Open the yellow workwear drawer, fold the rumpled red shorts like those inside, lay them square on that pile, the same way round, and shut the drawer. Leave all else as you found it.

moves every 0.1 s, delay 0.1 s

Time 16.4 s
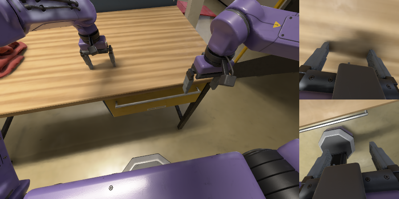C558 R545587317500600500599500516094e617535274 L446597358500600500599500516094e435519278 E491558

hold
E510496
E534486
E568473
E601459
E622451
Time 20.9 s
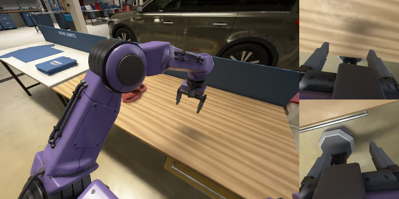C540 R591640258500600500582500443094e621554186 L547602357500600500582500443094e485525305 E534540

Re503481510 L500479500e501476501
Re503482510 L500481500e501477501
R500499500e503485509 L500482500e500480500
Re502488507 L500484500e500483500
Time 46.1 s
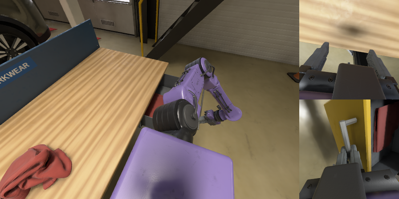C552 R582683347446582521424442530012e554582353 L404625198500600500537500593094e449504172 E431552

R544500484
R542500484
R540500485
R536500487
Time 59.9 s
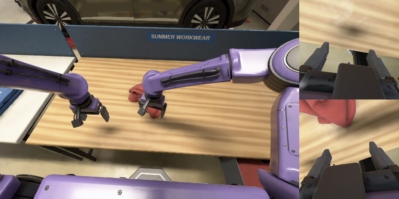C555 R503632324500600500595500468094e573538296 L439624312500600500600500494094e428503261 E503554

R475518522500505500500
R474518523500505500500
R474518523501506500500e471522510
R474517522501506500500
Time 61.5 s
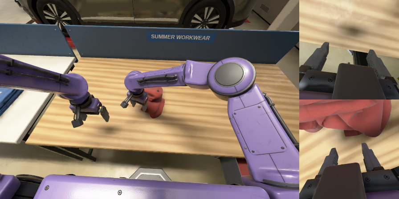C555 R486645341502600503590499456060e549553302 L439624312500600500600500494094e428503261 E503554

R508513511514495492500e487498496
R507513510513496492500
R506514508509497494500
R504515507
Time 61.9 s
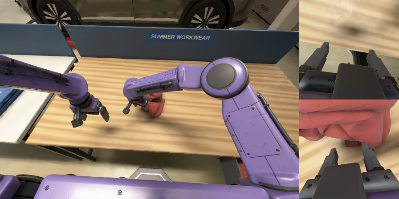C555 R489650345513597521592497461060e544551301 L439624312500600500600500494094e428503261 E503554

R504517506
R504518506
R503519504
R502517504
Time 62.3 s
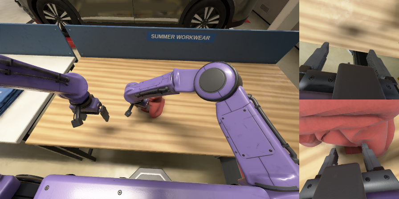C555 R490656347515596525593496462060e542554301 L439624312500600500600500494094e428503261 E503554

R502512502
hold
hold
hold
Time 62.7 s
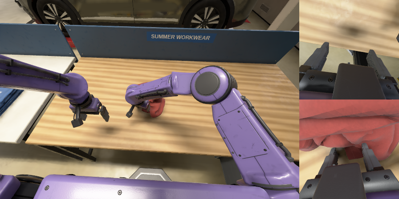C555 R491660349515595525593495462060e541557302 L439624312500600500600500494094e429503262 E503554

L500500501
R500504500500500501493
hold
R499503499500500501491
hold
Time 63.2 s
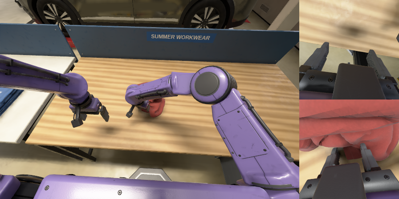C555 R491660349516595526593495462053e541557302 L439624312500600500600500494094e428503262 E503554

R498503498500500502492
hold
R498503498500500502490e504502502
R498502498
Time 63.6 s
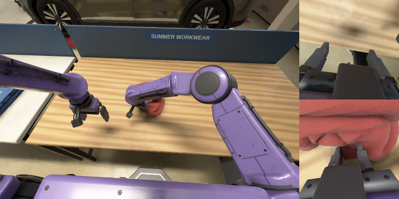C555 R491660348515595526593495462037e541556301 L439624312500600500600500494094e428503261 E503554

R498503498500500501491
hold
R499503499499500501493
R499503499499500501500
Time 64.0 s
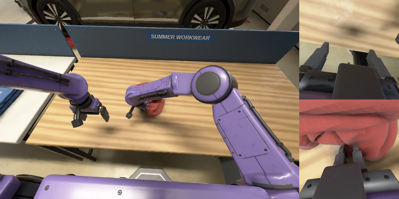C555 R491660348515595526593496462020e541557302 L439624312500600500600500494094e428503262 E503554

hold
R499503499500500501493
R499503499500500501493
hold
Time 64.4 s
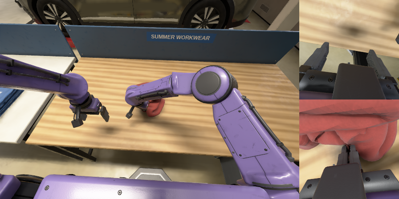C555 R491660348515595526593496463008e541557302 L439624312500600500600500494094e428503262 E503554

hold
R500503499499500500500
hold
hold
hold
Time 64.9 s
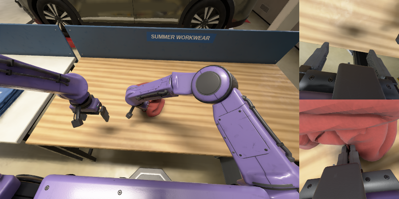C555 R491660348515595526593496463008e541557302 L439624312500600500600500494094e428503262 E503554

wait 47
R500501494499496501500 L501502508500507500476
R500499490498492501500 L503503516500514500500
R501497486497489501500 L504505523500519500500
R502495485497489501500 L504505525500520500500
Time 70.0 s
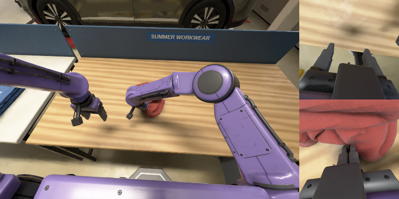C555 R491660346513596526594496467007e543556302 L439624315500600500599500487070e428504264 E503554

R503493483497489501500 L504506526500521500500
R504492483497489501500 L505506527500521500500
R505491483497488501495e518491501 L505506529500520500500
R506490483497488501500 L505506530500520500500
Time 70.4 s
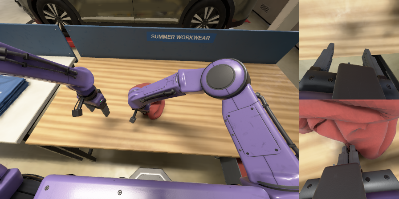C555 R491658341509596525598496478006e547551301 L441626322500600500594500466070e424508271 E503554

R507490484497489500500 L505506531501520500500
R507489484497489500500 L506506531501521500500
R508489484497489500500 L506506531501520500500
R509489484497488501500 L505507530500520500500
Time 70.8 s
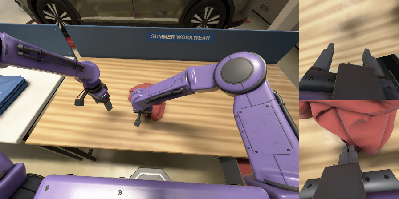C555 R494654335505597522600496494004e553548301 L443628334500600500581500441070e422513280 E503554

R510489485497489501500 L505507531500520500500
R510489486497489501500 L505506531500521500500
R510489487497489500500e522495498 L505506530501520500500
R510489487497488500500 L505506528501520500500
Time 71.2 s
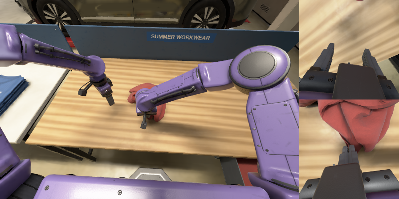C555 R497650329501598520600498508004e560544300 L445631345500600499563500423070e420520288 E503554

R510490488497488500500 L505506527501520500500
R510490489497488501500 L505505526500521500500
R509491490497489501500 L504505525500520500500
R508492491498490501500 L504504522500519500500
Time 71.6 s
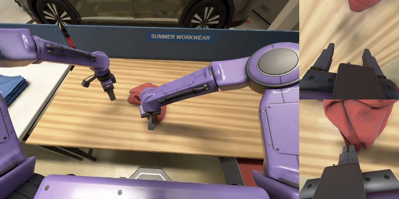C555 R501646325498599516597499523004e568542299 L446633355500600500542500409070e420527294 E503554

R505495493498493500500 L502503515501513500500
R503497496499496500500
hold
hold
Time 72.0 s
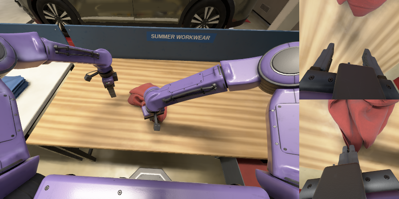C555 R503644323495599514595500532004e572542298 L447634361499600500525500403070e419532298 E503554

R500500500
hold
hold
hold
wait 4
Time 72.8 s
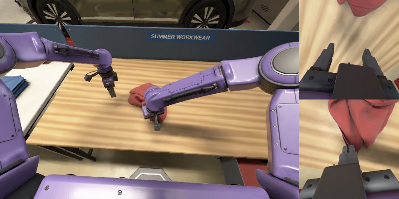C555 R503644323495599514595500532004e572542298 L447634361499600500525500403070e419532298 E503554

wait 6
L504500500500508500500
L507501500500516500500
L509501501500521499500
L509502501501522499500
L510502501501522499500e493508503
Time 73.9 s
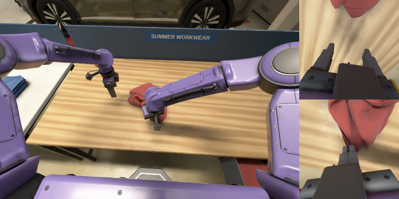C555 R503644323495599514595500532004e572542298 L449634361500600500514500401070e419533298 E503554

L510502501501522500500
L511502501501522500500
L512502501501522500500
L512502501501522500500
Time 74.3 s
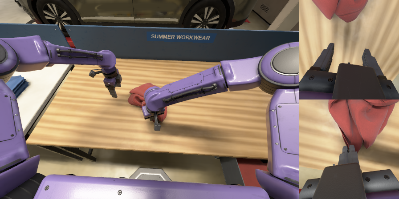C555 R503644323495599514595500532004e572542298 L453635362500600501483501401070e417536299 E503554

L512503501500522499500
L511504501500522499500
L511504501501522499500
L512504501501522500500
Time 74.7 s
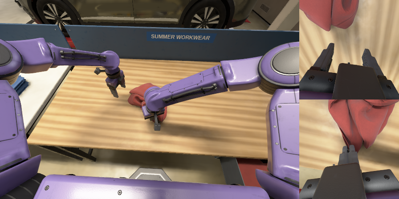C555 R503644323495599514595500532004e572542298 L457636362501600501457502410070e417538301 E503554

L511504501501522500500
L511505501501522500500
L509506501501522499500
L509506501501522499500
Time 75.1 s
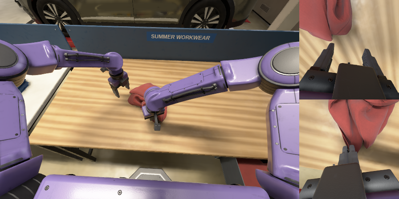C555 R503644323495599514595500532004e572542298 L460637363502600502437502422070e417541302 E503554

L507507500501521500500
L506507500501521500500
L504509500501520500500e495513504
L502515500500515499500
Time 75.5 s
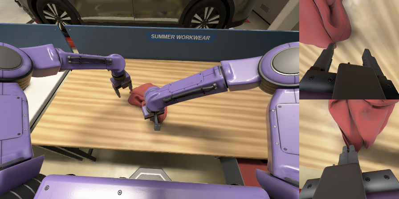C555 R503644323495599514595500532004e572542298 L464640363503600502417504445070e417544304 E503554

L500523500
L499529500500502500500
L500531500
L501531499
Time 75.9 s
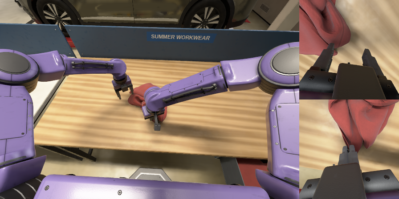C555 R503644323495599514595500532004e572542298 L464647363504600502410504456070e417550306 E503554

L501529499
L500523500
L499517500
L499512500
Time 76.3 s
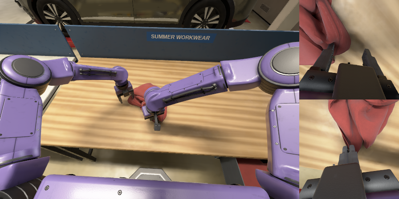C555 R503644323495599514595500532004e572542298 L464658363503600502410504456070e419555308 E503554

L500510500
L500506500
hold
hold
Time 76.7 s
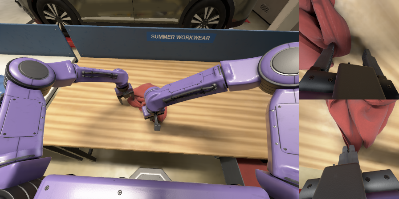C555 R503644323495599514595500532004e572542299 L464661363504600502410504456070e419557309 E503554

hold
L500503500501500498491
L501502500502500496482
hold
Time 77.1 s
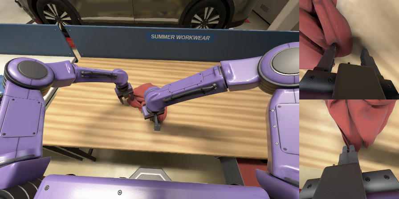C555 R503644323495599514595500532004e572542299 L464661363506600504410507456053e419557309 E503554

L499502499500500498500
hold
hold
hold
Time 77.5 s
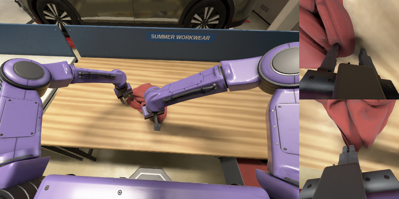C555 R503644323495599514595500532004e572542299 L465661363509600504411510456052e417557308 E503554

L499502499500500501492
hold
L499502499
hold
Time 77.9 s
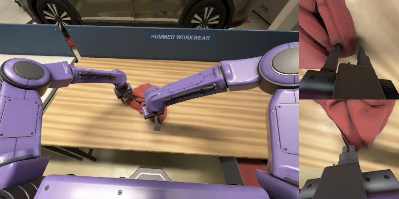C555 R503644323495599514595500532004e572542299 L464661363508600505410509457045e417557308 E503554

L498502499499500500492
hold
L498502499499500500497
hold
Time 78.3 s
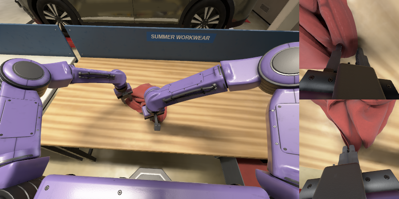C555 R503644323495599514595500532004e572542299 L464661363509600504410510457035e417557308 E503554

L499502499500500501493
hold
L498503499
hold
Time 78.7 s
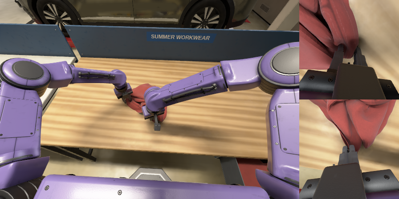C555 R503644323495599514595500532004e572542299 L464661363508600505410510457028e417557308 E503554

L498503499499499500490
L498502499499499500490
L498503499499500501493
L498502499
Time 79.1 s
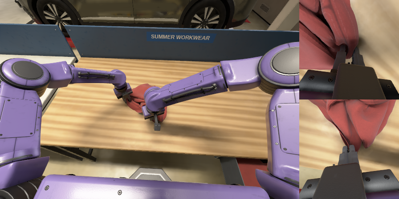C555 R503644323495599514595500532004e572542299 L464661363509599505411510456019e416557308 E503554

L498502499499500501493
L498502499499500500493
L498503499500500500494
L498503499500500500494
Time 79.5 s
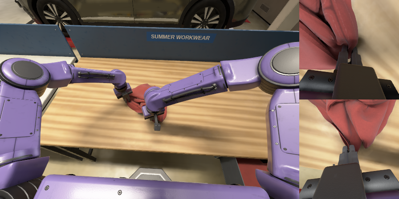C555 R503644323495599514595500532004e572542299 L464660363509600504411510456011e416557308 E503554

L498503499500500501495
hold
hold
hold
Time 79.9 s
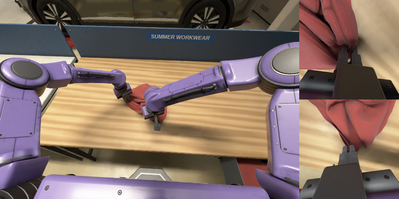C555 R503644323495599514595500532004e572542299 L464660363508600505410510456011e416557308 E503554

hold
R504492503499493499500 L496492498499499500500
R508484506499487499500e518501497 L493482496499497500500
R511477508499482498500e524501495 L492473496499490501500
R513476508498481498500 L492468495498483501500
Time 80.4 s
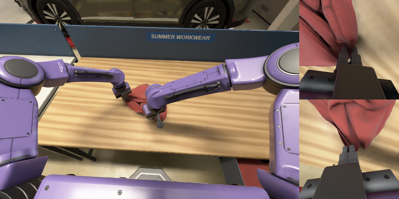C555 R505641324495599512591500541004e575542298 L462657362508600504412510454011e415555306 E503554

R513474509498480498500 L492466494498478502500
R513473511498480498500 L491465494498477501500e495475489
R512472511499481498500 L491465494498476501500e495475488
R512472511499481497500 L490465494498476501500
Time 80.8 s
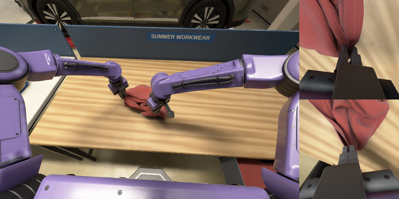C555 R509631327494599509579499562004e582542296 L459645360506600505426507433011e413545303 E503554

R511470512499481497500 L491463492498476501500
R511469512498480497500e510499495 L491462492498477502500
R511468512498481498500e510500495 L491461492498477502500
R511467511498481498500e508499496 L491461492497477502500
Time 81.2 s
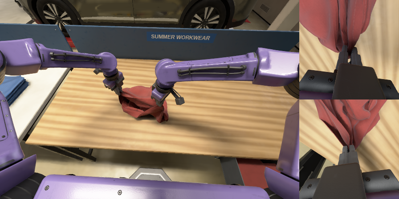C555 R513621332496600506562498579004e587541294 L456632358503600504449505414011e412536298 E503554

R510466511499481498500e506496495 L491459492497476501500
R509465510499480498500e503495496 L491458492498476501500
R509464510498481497500e501495497 L490458492498476501500
R509463509498481497500 L490457492498478502500
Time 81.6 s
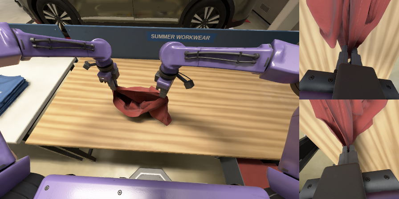C555 R516609336496600504541498591004e590540292 L453617355502600502476502403011e412527291 E503554

R509463508498481497500 L490457493498484502500
R509463508499481496500 L491457494500491502500
R510462509504481495500 L490457496505496501500
R509461510509483495500e500489493 L490457498510499501495
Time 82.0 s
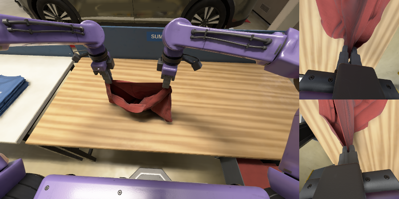C555 R518596339497600501519499598004e589538291 L451602352501600501494501400009e412520284 E503554

R509461509512489495500e504488490 L489456499513500501495
R510461509514495495500e504486488 L490456499514500501500
R511461509515499496500e504484486 L490456500514500501500
R511461510515501496500e504484486 L489457501515500501500e486493470
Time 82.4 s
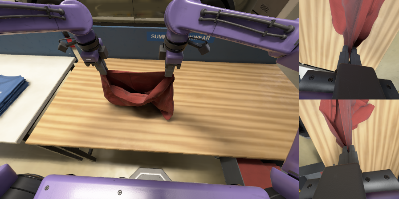C555 R519582342498599515505485599004e590534288 L450587351503599516495516401009e409514273 E503554

R510461509515502496500e503485486 L489457502515500502500e482499475
R510462509515502496500 L489458502515500502500e477505480
R511462508515502495500 L488458503515500503500e475510485
R511463508515502495500 L488458504515499503500e475512489
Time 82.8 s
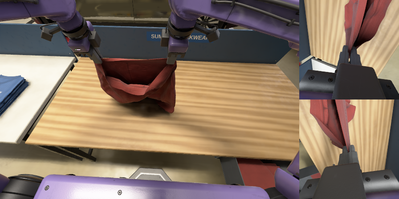C555 R520568344498595533505467594004e591529284 L450571351505594533495533406009e403513264 E503554

R511463508515503496500 L489459504515499503500e476514492
R511464507515503496500 L489460504515499502500e478515494
R511464507515503496500 L490461504515499502500e480516497
R511465506515503496500 L489461505515499502500e482516499
